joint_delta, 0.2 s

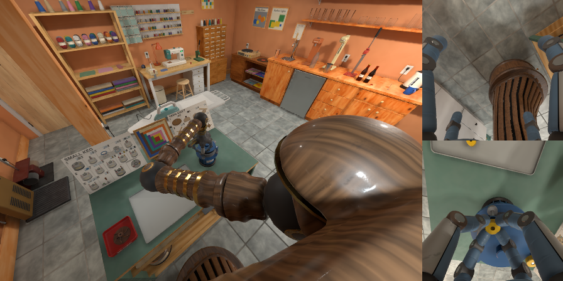R joints -36 64 95 96 -64 -88 -31, 661 -383 1011, 0 0 -100, 86 -51 0, 20, tips 0 -20 179, 20 0 178, 1 20 179, -20 1 178. L joints 2 -48 51 122 35 -87 150, 49 564 866, 0 0 -100, 97 23 0, 195, tips 0 110 179, 110 0 179, 0 -110 179, -110 0 179. Torso joints 545. Base. Head -36 46. Camera 98 -45 1791, 56 -41 -72, -59 -81 0

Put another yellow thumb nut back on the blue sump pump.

R505529527497474530733485t500509495i485500491m500487494r513500493 L500500500499500501500500
